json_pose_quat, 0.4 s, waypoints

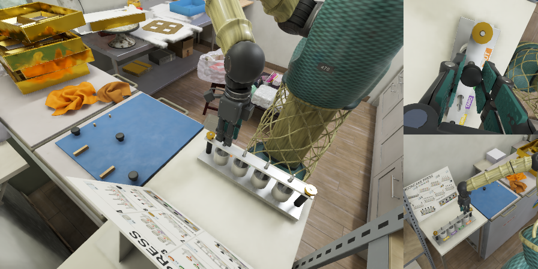R 712 -105 146, -1 -1 -100, -100 -9 1, 26. Camera 1092 81 567, -56 -42 -72, -65 76 7
{"arm": {"position": [0.712, -0.105, 0.146], "rotation": [0.005, 0.740, -0.673, -0.001], "gripper": 0.026}}

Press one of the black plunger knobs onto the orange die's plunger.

{"arm": {"position": [0.712, -0.105, 0.140], "rotation": [0.004, 0.740, -0.672, -0.001], "gripper": 0.017}}
